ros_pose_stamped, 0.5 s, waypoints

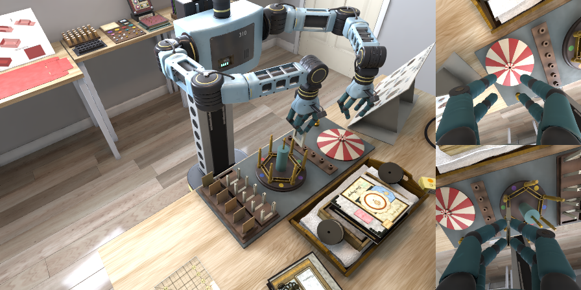R 462 36 215, -1 -1 -100, -18 -98 1, 3, tips 18 -9 131, 19 10 131, -19 10 131, -19 -10 131. L 495 271 187, 0 0 -100, -40 -92 0, 36, tips 19 26 131, 19 -26 131, -19 -26 131, -19 26 131. Base. Camera 932 -556 870, -62 34 -71, 54 84 -7
right_pose: {position: {x: 0.4618, y: 0.0361, z: 0.2150}, orientation: {x: 0.996, y: -0.092, z: -0.004, w: 0.004}}
right_gripper: {position: 0.0033}
right_thumb: {thumb_x: 0.0185, thumb_y: -0.0094, thumb_z: 0.1315}
right_index: {index_x: 0.0186, index_y: 0.0102, index_z: 0.1310}
right_middle: {middle_x: -0.0186, middle_y: 0.0102, middle_z: 0.1310}
right_ring: {ring_x: -0.0186, ring_y: -0.0102, ring_z: 0.1309}
left_pose: {position: {x: 0.4955, y: 0.2705, z: 0.1871}, orientation: {x: 0.979, y: -0.202, z: 0.001, w: 0.000}}
left_gripper: {position: 0.0362}
left_thumb: {thumb_x: 0.0186, thumb_y: 0.0262, thumb_z: 0.1310}
left_index: {index_x: 0.0186, index_y: -0.0262, index_z: 0.1312}
left_middle: {middle_x: -0.0186, middle_y: -0.0264, middle_z: 0.1308}
left_ring: {ring_x: -0.0186, ring_y: 0.0258, ring_z: 0.1310}
base: {forward: 0.0000, left: 0.0000, turn_left: 0.000}

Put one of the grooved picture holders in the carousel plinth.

right_pose: {position: {x: 0.4624, y: 0.0354, z: 0.1196}, orientation: {x: 0.996, y: -0.091, z: 0.000, w: 0.000}}
right_gripper: {position: 0.0000}
right_thumb: {thumb_x: 0.0185, thumb_y: -0.0041, thumb_z: 0.1296}
right_index: {index_x: 0.0186, index_y: 0.0015, index_z: 0.1273}
right_middle: {middle_x: -0.0186, middle_y: 0.0014, middle_z: 0.1271}
right_ring: {ring_x: -0.0186, ring_y: -0.0023, ring_z: 0.1275}
left_pose: {position: {x: 0.4955, y: 0.2701, z: 0.1872}, orientation: {x: 0.979, y: -0.202, z: 0.001, w: 0.000}}
left_gripper: {position: 0.0357}
left_thumb: {thumb_x: 0.0186, thumb_y: 0.0263, thumb_z: 0.1310}
left_index: {index_x: 0.0186, index_y: -0.0256, index_z: 0.1311}
left_middle: {middle_x: -0.0186, middle_y: -0.0265, middle_z: 0.1308}
left_ring: {ring_x: -0.0186, ring_y: 0.0259, ring_z: 0.1309}
